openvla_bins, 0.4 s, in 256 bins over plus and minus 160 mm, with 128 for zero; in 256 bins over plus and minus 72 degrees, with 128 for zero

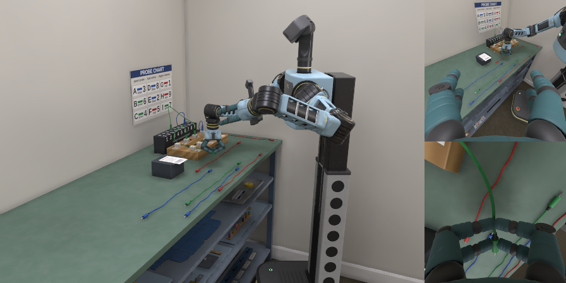R 3 63 1976, 0 96 29, 100 -2 5, 0, tips 19 -6 107, 19 5 107, -19 10 108, -19 -11 108. L 92 -86 1327, -31 14 94, 94 -9 32, 112, tips 19 66 131, 19 -66 131, -19 -66 131, -19 66 131. Base. Camera 685, 0 -96 -28

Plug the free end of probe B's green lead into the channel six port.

131 111 123 128 128 128 0 128 128 128 128 128 128 128 128 128 128 128 128 128 128 128 128 128 128 255 128 128 128 128 128 128 128 128 128 128 128 128 128 128 128
